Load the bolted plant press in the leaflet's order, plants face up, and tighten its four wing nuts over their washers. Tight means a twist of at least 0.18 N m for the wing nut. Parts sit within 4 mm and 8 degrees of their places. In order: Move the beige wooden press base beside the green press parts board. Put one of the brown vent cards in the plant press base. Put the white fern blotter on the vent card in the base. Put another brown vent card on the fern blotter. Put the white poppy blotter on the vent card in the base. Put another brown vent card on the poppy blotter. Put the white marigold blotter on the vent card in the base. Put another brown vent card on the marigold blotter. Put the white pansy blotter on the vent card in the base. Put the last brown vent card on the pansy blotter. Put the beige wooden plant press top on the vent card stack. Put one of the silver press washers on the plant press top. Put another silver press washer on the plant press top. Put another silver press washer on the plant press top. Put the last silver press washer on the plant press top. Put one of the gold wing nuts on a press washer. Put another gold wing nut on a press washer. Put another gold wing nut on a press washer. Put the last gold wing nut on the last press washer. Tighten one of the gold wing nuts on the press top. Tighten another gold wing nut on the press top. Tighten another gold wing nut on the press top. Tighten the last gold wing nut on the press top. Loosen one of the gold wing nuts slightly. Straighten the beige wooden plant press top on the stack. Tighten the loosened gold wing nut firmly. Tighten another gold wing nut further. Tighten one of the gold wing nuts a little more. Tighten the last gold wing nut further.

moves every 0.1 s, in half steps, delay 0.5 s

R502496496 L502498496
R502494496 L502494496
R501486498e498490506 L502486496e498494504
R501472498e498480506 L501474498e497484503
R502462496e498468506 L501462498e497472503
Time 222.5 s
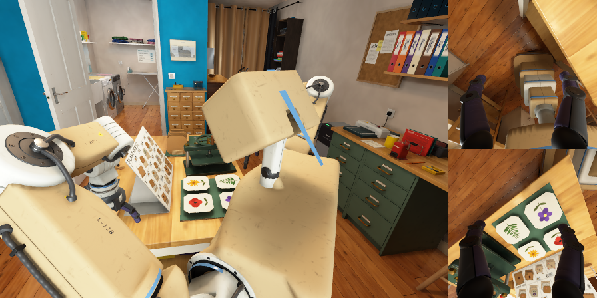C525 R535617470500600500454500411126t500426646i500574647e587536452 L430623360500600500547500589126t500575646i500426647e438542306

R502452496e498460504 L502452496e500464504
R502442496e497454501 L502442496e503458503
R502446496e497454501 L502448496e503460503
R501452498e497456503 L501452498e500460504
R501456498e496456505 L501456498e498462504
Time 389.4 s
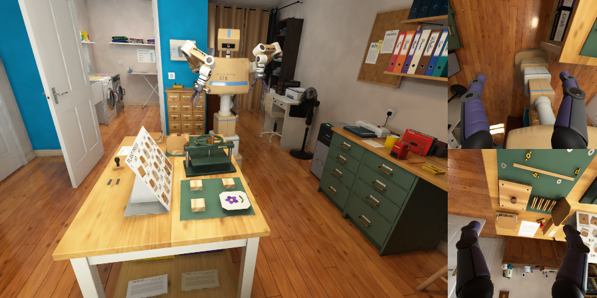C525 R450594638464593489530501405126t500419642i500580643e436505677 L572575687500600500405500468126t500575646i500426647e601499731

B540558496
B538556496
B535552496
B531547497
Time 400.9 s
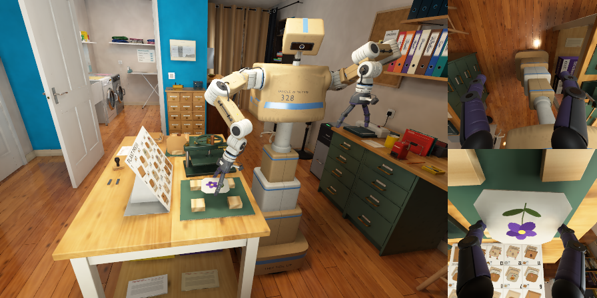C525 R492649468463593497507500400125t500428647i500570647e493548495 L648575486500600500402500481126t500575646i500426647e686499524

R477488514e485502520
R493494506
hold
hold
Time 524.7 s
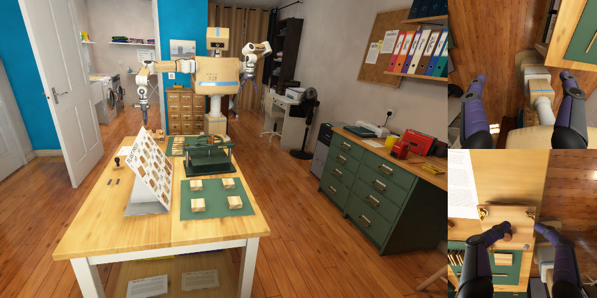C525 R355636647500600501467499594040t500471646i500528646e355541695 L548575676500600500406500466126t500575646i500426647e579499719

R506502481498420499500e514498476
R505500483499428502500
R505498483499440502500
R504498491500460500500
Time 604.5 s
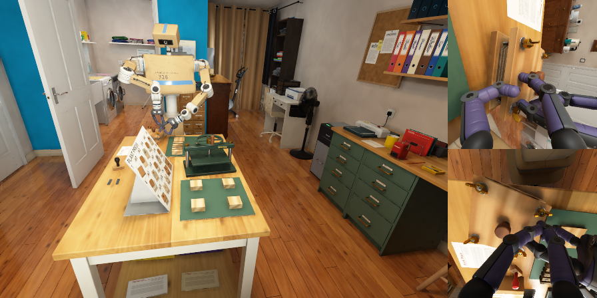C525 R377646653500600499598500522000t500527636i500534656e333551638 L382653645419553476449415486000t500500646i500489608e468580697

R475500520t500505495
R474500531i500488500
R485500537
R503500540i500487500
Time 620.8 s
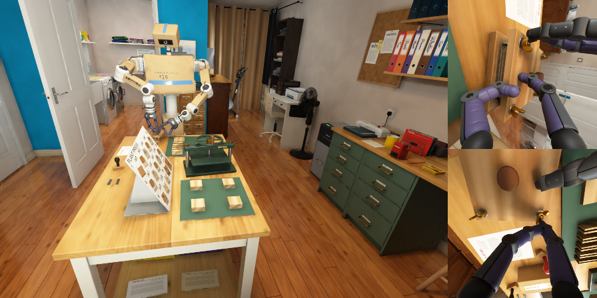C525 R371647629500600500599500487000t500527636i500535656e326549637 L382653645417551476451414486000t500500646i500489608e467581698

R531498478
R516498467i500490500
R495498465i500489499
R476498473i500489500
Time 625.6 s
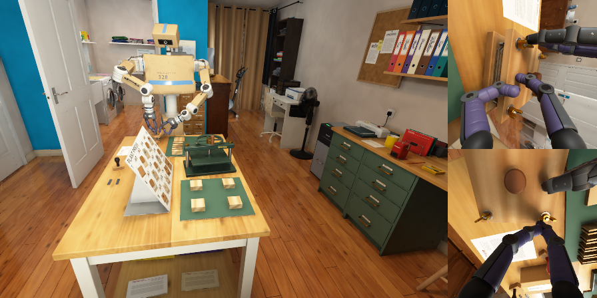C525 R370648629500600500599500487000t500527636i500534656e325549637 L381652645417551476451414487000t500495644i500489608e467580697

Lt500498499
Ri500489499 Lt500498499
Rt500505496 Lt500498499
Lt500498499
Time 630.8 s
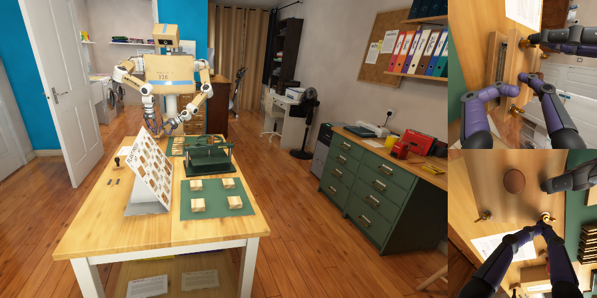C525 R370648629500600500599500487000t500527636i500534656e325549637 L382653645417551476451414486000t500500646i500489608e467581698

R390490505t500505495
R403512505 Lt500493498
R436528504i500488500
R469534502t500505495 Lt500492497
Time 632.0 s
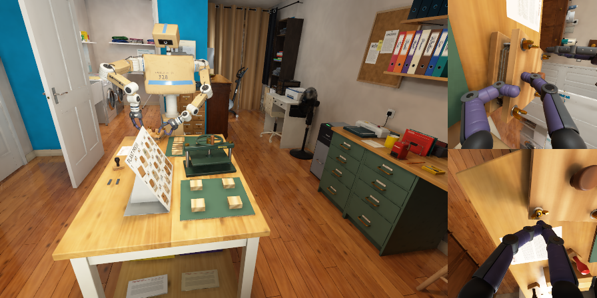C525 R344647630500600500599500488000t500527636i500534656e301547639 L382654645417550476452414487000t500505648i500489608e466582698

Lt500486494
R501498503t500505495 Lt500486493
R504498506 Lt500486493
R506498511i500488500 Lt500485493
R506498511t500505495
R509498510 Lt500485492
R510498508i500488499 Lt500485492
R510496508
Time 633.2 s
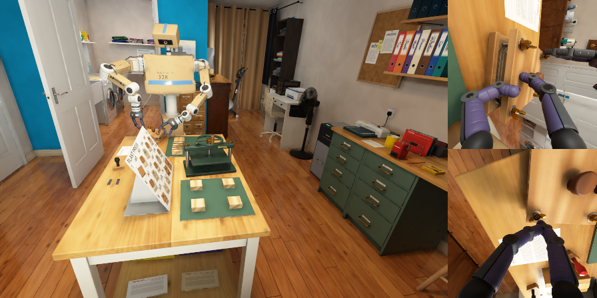C525 R346647632500600500599500488000t500527636i500535656e302548639 L382653645417550476452413487000t500502647i500489608e466582698

R501498513 Lt500484491
R500498515t500505495
R500496515i500488499 Lt500484491
hold
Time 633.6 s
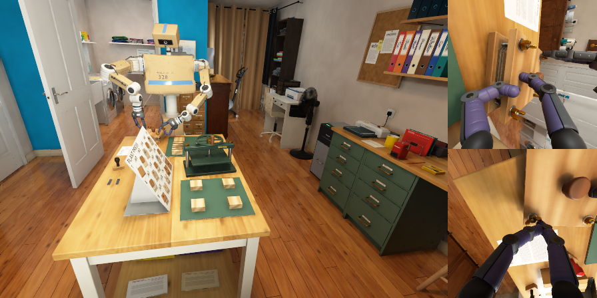C525 R348647634500600500599500488000t500527636i500534656e303548639 L381653644417550476452413487000t500501647i500489608e466582698

R500498506
Lt500484491
hold
Lt500483490
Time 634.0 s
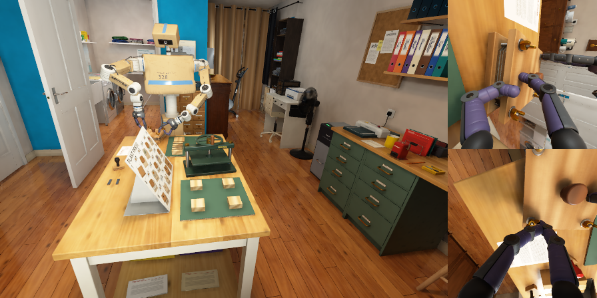C525 R348647635500600500599500488000t500528636i500535656e303548639 L381653644417550476452413487000t500501647i500489608e466582698

hold
hold
Rt500505496
R498498506
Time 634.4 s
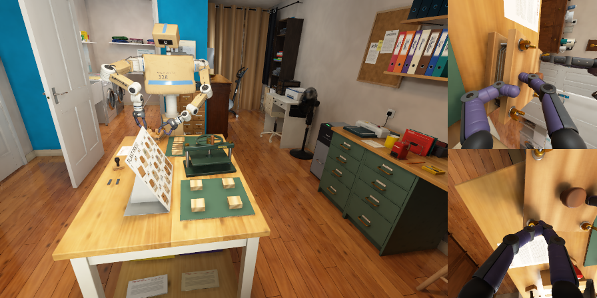C525 R348647636500600500599500488000t500528636i500535656e303548639 L381653644417550476452413487000t500501647i500489608e466582698

R488496514
R476496521
R467496512i500486498
R465498496i500483498
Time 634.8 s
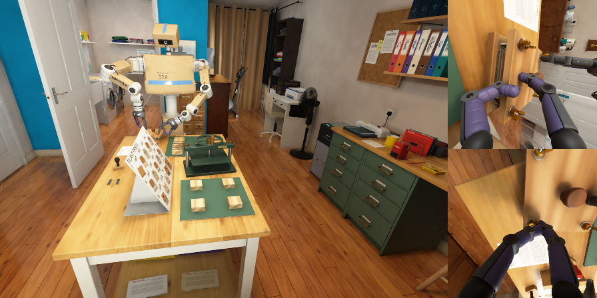C525 R348647636500600500599500488000t500528636i500535656e303548639 L381653644417550476452413487000t500500646i500489608e466582698

R472498478i500479498
R485498468i500477497
R505496461i500481498 Lt500484491
R522496468i500486499
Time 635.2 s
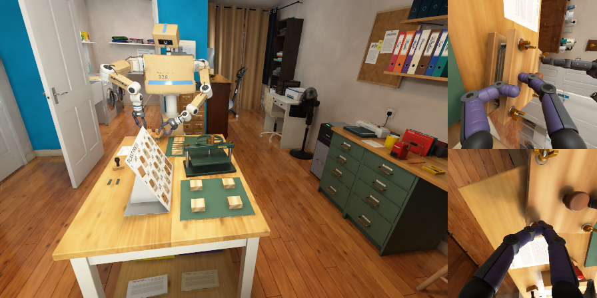C525 R345647639500600500599500488000t500528636i500536656e299548640 L381653644416549476452413487000t500500646i500489608e466582698

R536496480i500489499 Lt500485492
R540496501t500506494i500489500
R535496521i500490500 Lt500486492
R522496535500500500500i500489500
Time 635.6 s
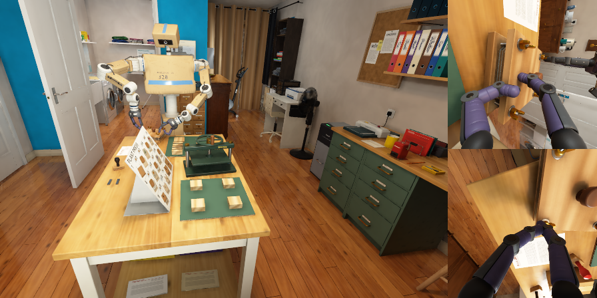C525 R340647635500600501599500488000t500527636i500533655e297548640 L381653645417550476452413487000t500499645i500489608e466581698

R501496539i500489500e500498500
R484498534i500487500 Lt500485492
R470498520i500483499
R464498503i500478498
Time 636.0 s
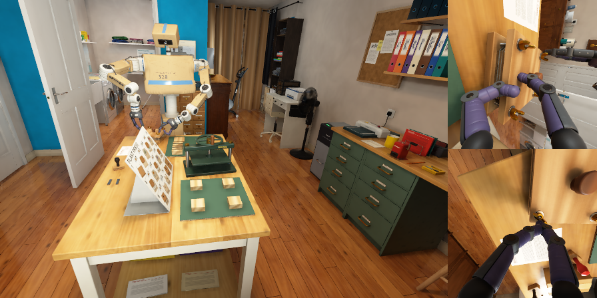C525 R345647632500600501599500488000t500527636i500533656e302548639 L381653644417550476452413487000t500499646i500489608e466581698

R467498484i500477498 Lt500485492
R479498472i500475497
R499496465t500506495
R513496469i500486498 Lt500486492
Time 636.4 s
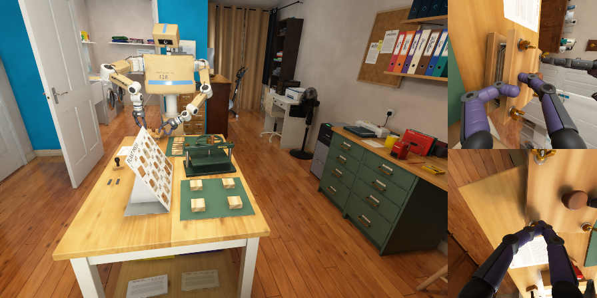C525 R346647638500600500599500488000t500527636i500536656e300548639 L381653644417550476452413487000t500500646i500489608e466581698

R513496479i500490499
Rt500507493
Ri500491500
hold
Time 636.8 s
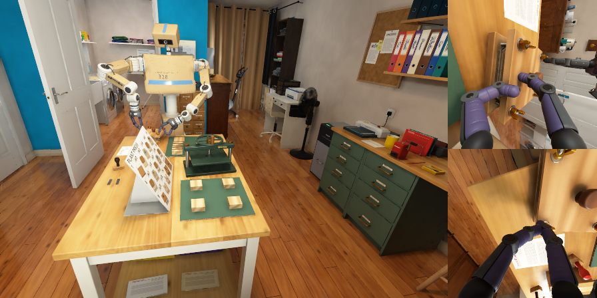C525 R340647636500600501599500488000t500526637i500533656e297547640 L381653644417550476452413487000t500500646i500489608e466581698

hold
hold
hold
Rt500506494
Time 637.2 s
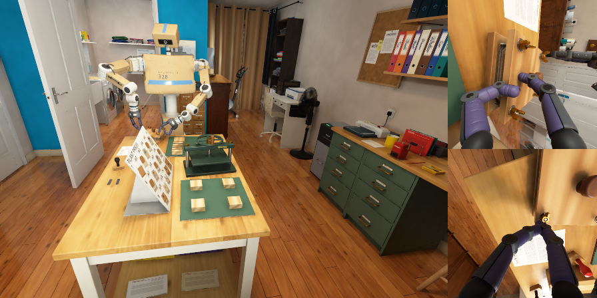C525 R342647632499600501599501488000t500526637i500532656e298547640 L381653644417550476452413487000t500500646i500489608e466581698

Rt500506495
Rt500508494i500489499
Ri500490499
Rt500506495
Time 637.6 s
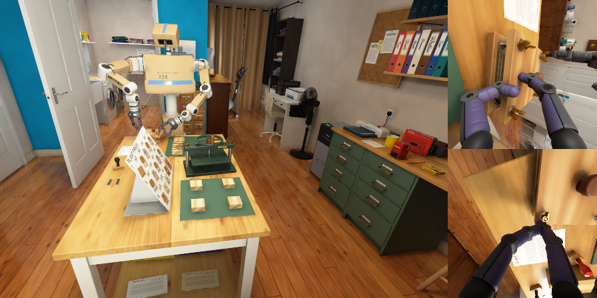C525 R342647632499600501599501488000t500525637i500532656e298547640 L381653644417550476452413487000t500500646i500489608e466581698

Rt500506494
Rt500505495
Ri500490500
R499496513t500506494
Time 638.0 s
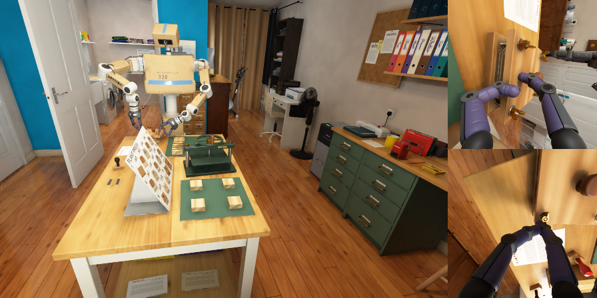C525 R342647632499600501599501488000t500525637i500532656e298547640 L381653644417550476452413487000t500500646i500489608e466581698

R496496524498500499500
R505498535i500489500
R518498531i500489499
R531498519t500508493
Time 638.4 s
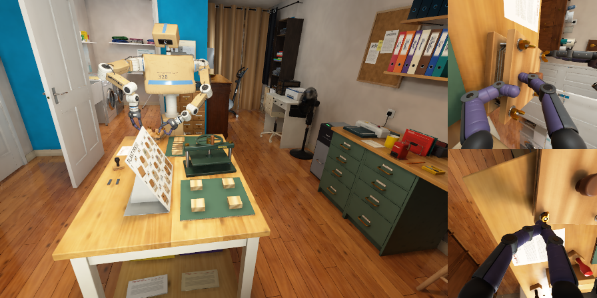C525 R342647632500600501599501488000t500525637i500532656e298547640 L381653644417550476452413487000t500500646i500489608e466581698

R536498506i500490499
R535498488t500507495
R526496474t500507495i500491499 Lt500485492
R509496467t500508494e510490496
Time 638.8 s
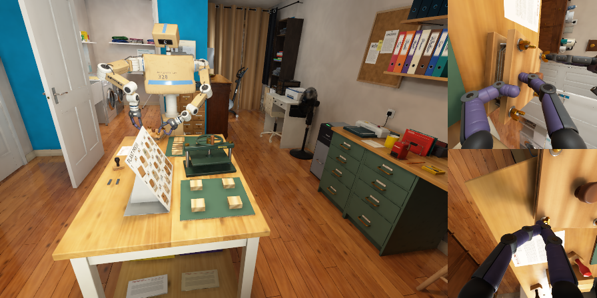C525 R342647636500600500599500488000t500525637i500533657e297548640 L381653644417550476452413487000t500500646i500489608e466581698

R491498468
R478498476t500505496
R466498488t500505496
R465498505t500506495i500484498
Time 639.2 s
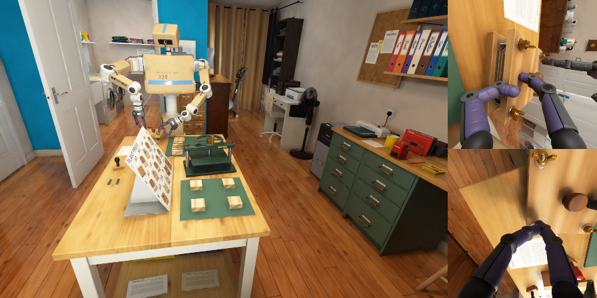C525 R348647636500600500599500488000t500525637i500532656e304549639 L381653644417550476452413487000t500501647i500489608e466581698

R469498522i500480497
R482498534t500505496i500477497
R497498540i500477497
R515500538i500480498 Lt500484491
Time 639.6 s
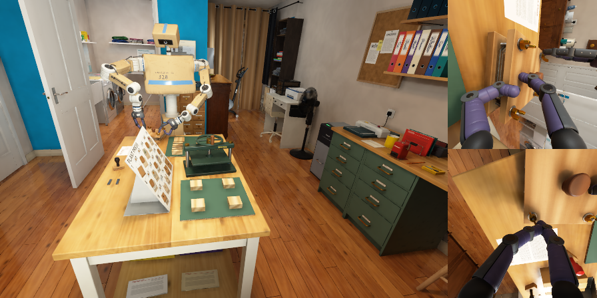C525 R346647631500600500599500488000t500527636i500535656e301547639 L381653644417550476452413487000t500501647i500489608e466582698

R530500532t500506495i500479498
R542500524t500507494i500478498
R548502509t500508492i500478497
R539502494i500479497
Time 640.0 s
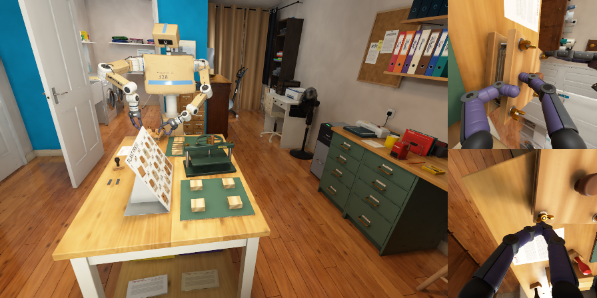C525 R342647633500600499599500487000t500527636i500534656e297547640 L381653644416550476452413487000t500501647i500489608e466582698

R511500474i500488500
R498498480t500509492i500491500
R497498490i500491500
Ri500490500
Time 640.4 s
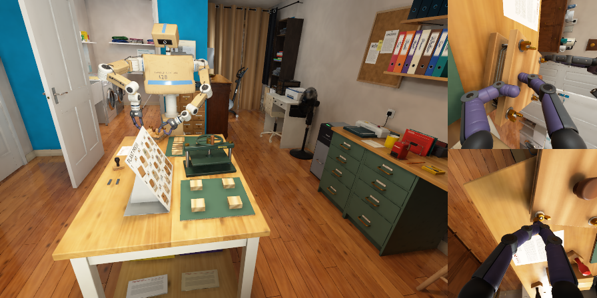C525 R346646636500600499599500486000t500524638i500530656e303548639 L381653645416550477452413487000t500500646i500489608e466581698

Rt500507493i500490500
Rt500508493i500490500
Rt500509492i500490499
R499498502t500507494
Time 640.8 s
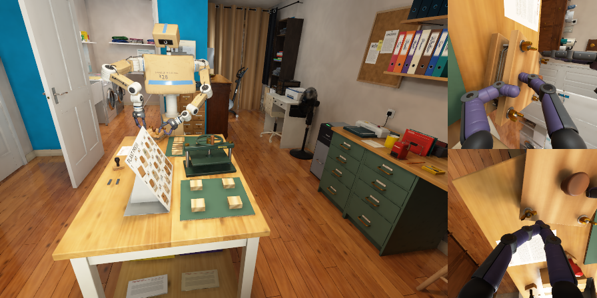C525 R348647633500600500599500488000t500524638i500533657e304549639 L381653645416550476452413487000t500500646i500489608e466581698

R496498498
R493498495t500508493i500489499
R492498493t500506495
R492498494t500506495i500489499
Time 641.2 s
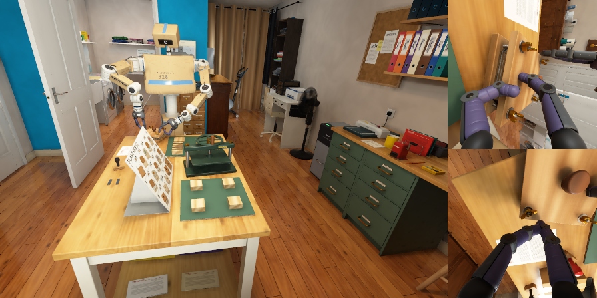C525 R349647633500600500599500488000t500525637i500535657e304548639 L381653644416550476452413487000t500500646i500489608e466582698

R491498496t500508494 Lt500484491
R490498498i500488498
R489498500t500506495i500490499e496494500
R488496502t500507494i500489499
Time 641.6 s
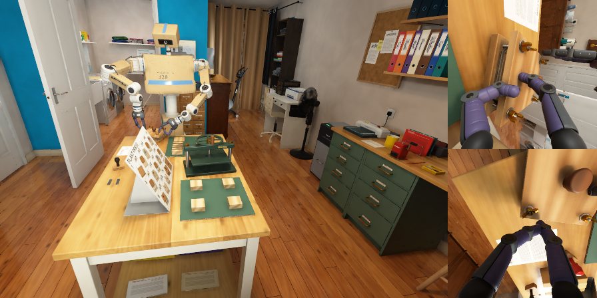C525 R348647632500600500599500488000t500525637i500534657e303548639 L381653644417550476452413487000t500500646i500489608e466581698

R490496504t500505495
R491498507i500489500
R490498509
R490498509t500505495
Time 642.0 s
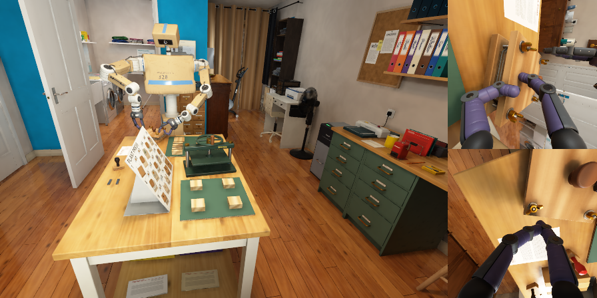C525 R346647631500600500599500488000t500526637i500534656e302548639 L381653644417550476452413487000t500500646i500489608e466581698

R494498510i500487499
R495498511i500489499
R497496514
R497498514t500506495
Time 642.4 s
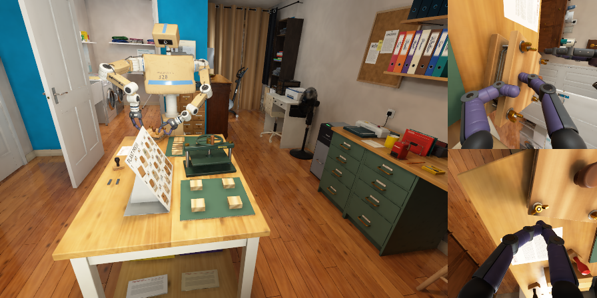C525 R343647631500600500599500488000t500526637i500534656e299547640 L381653644417550476452413487000t500500646i500489608e466581698

R499498513
R501498513t500506496
R505496515t500507494
R507498514
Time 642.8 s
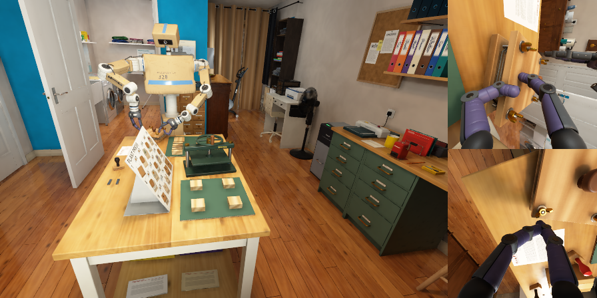C525 R342647633500600500599500488000t500526637i500533656e298547640 L381653644417550476452413487000t500500646i500489608e466581698

R501498503500500500500 L501498503500500500500
Ri500490500
hold
R500496504
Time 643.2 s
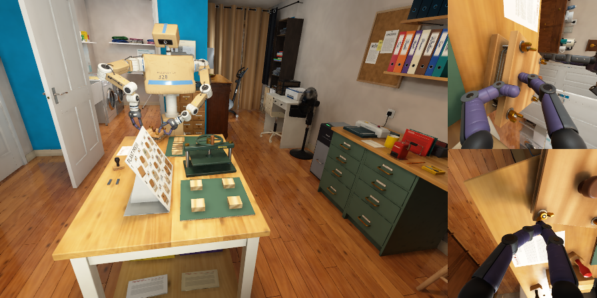C525 R341647635500600500599500488000t500526637i500533656e297548640 L381653644416549476452413487000t500500646i500489608e466582698

Lt500490494
Ri500487499 Lt500491495i500501501
Ri500489499 Lt500492496
Ri500488499 Lt500493496
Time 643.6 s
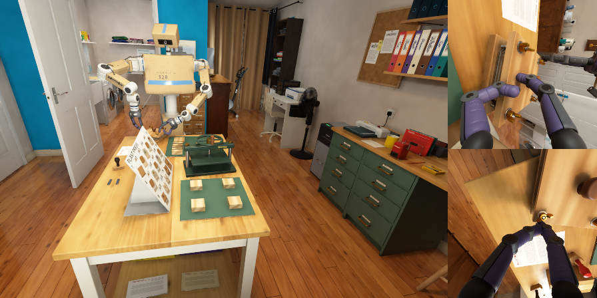C525 R341647635500600500599500487000t500526636i500534656e297548640 L381652644416549476453413487000t500496644i500488608e466581698

Rt500506495i500487498 Lt500494496
Lt500494496
Ri500489499 Lt500495497
Rt500506495 Lt500496498
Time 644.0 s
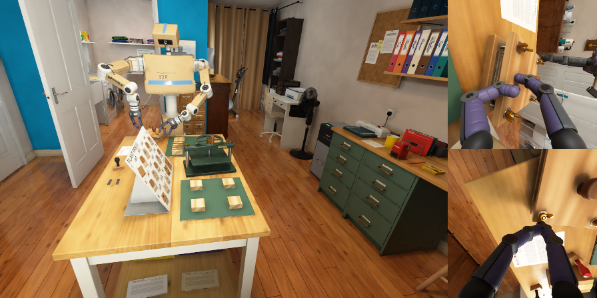C525 R341647635500600500599500488000t500526637i500534656e297548640 L381652644416549476453413488000t500493643i500489608e467581698

Lt500497498
Lt500498499
Rt500505494i500488500 Lt500498499
Lt500498499
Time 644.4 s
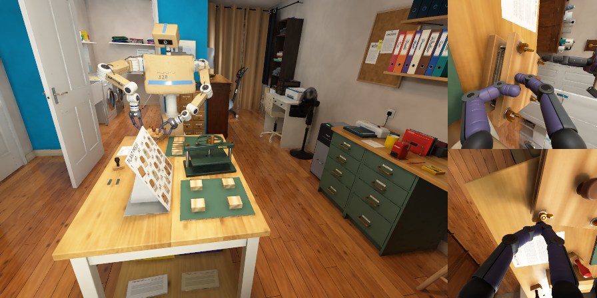C525 R341647635500600500599500488000t500527636i500534656e297548640 L381652644416549476453413487000t500495644i500489609e467581698

Ri500488500
Rt500506495i500489500 Lt500498499
Ri500488499
R506498502t500506495i500489499 L497500501498500504500
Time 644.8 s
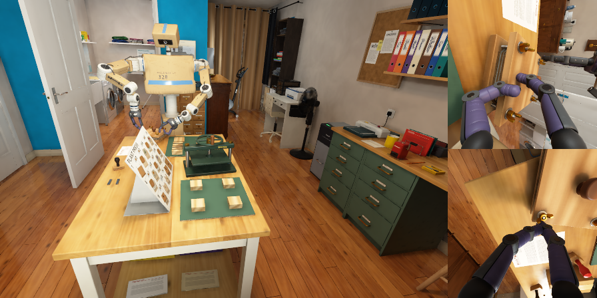C525 R341647635500600500599500488000t500527636i500534656e297548640 L381652644416549476453413487000t500497645i500489609e466581698

R519500497t500506495 L493500495496500509500t500498500
R528500501502498501500t500507494 L492498494495502511500t500499500
R531498513
R523496529t500506495 L496498500498500504500i500499500
R506496537 Lt500500501
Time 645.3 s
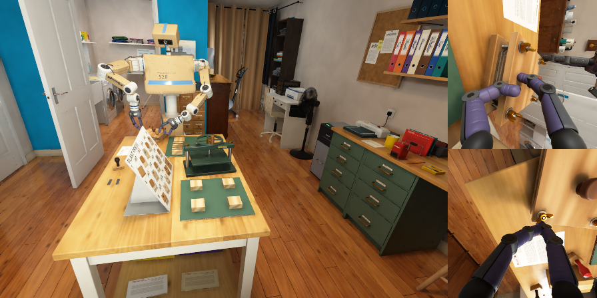C525 R341647635500600500599500488000t500526636i500534656e297548640 L381653644416549476453413487000t500498645i500489609e466581698

R490496535t500507494i500489499
R473498528t500509492i500487499
R466498514t500506495i500483498 Lt500500499
R465498496500500500500t500505496i500480498 Lt500500499i500500501
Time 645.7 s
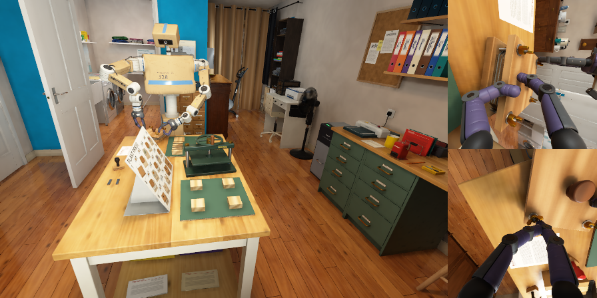C525 R347647637500600501599501488000t500526636i500534656e302549639 L380653643413544476457410489000t500498645i500489608e463584699

R472498478i500477497
R486496466i500475496
R504496463i500483498
R523496470i500488499
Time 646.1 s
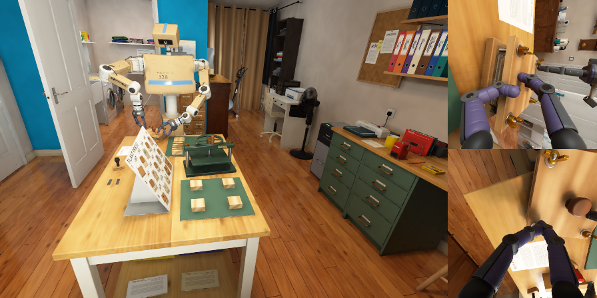C525 R344647642500600500599500488000t500528635i500535656e300549640 L380653643413544475458410489000t500499647i500489608e463584699

R535496482t500506494i500490500 Li500500501
R544496499
R543498517t500508492i500492500
R534498533i500493501e522502494 Lt500500501
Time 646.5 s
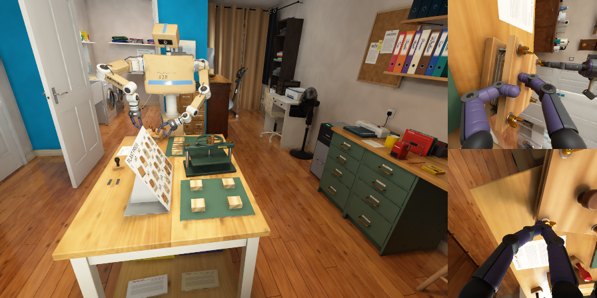C525 R340647637500600501599500489000t500526637i500532656e295548641 L380653643413544475458410489000t500500646i500489608e463584699

R523498544t500510491i500495501
R507500542i500496501 Li500501503
R482500523
R464498505t500510491i500492500 Lt500499499i500501503
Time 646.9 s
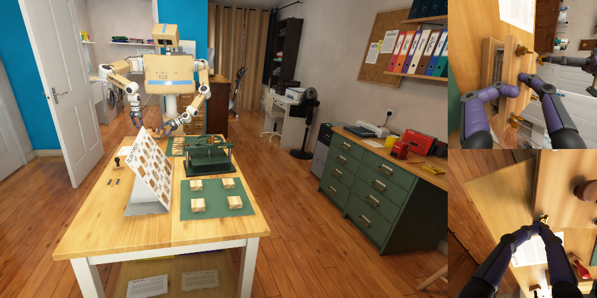C525 R344647635498600500599502487000t500522639i500526656e300549639 L381653643414544475457410489000t500500646i500488607e464584699

R466496488 Li500501503
R478498474t500508493
R496496468
R513496469t500509492i500490499
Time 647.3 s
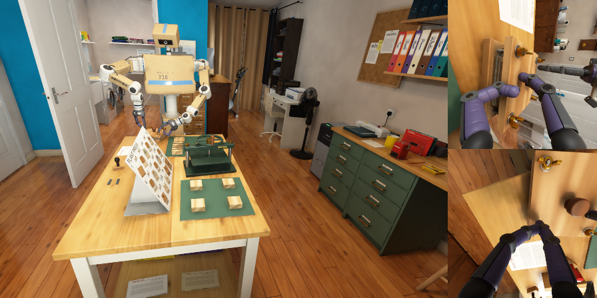C525 R345647642500600500599500488000t500523638i500533657e301549639 L381653643413544476458410489000t500501647i500489608e464584699

R528496479t500509493i500490499
R537496494i500489499 Li500500501
R539496510t500508494i500491499 Lt500498499
R539498527 Li500500501
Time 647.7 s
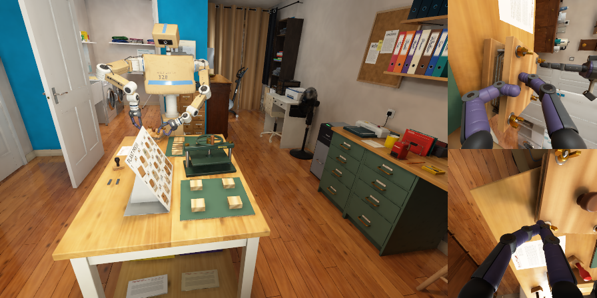C525 R340647637500600501599500488000t500524637i500534658e295548641 L380653643414544475457410489000t500501647i500489609e463584699

R530498538t500510491i500496500
R515500543t500512489
R495500528i500493500
Rt500508493i500491500
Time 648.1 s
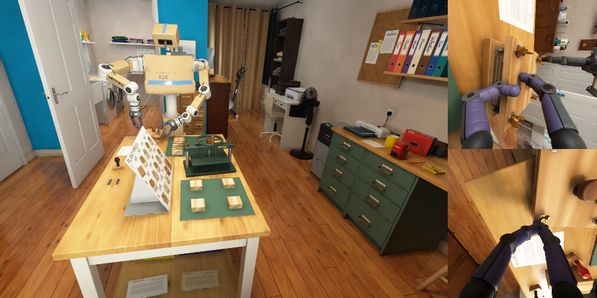C525 R343647635499600500599501488000t500522639i500527656e300548640 L381653643414544475457410489000t500500646i500489608e464584699

R498496506 L494490504
R508492501t500508493 L496476505
R513482499t500509492e513488495 L500462504
R509468499t500507494i500490499e507474494 L508458501t500501500
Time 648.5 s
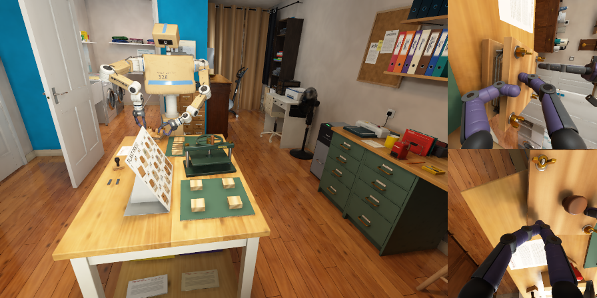C525 R346647641500600500599500488000t500524637i500532657e301549639 L381653643413544476458410489000t500500646i500489609e464584699

R511462505t500508493i500490499 L522462498i500500499
R523468512t500507494 L536470495
R543478517t500508494i500490499 L546478493i500500499
R554488520i500489499 L548488494i500500499
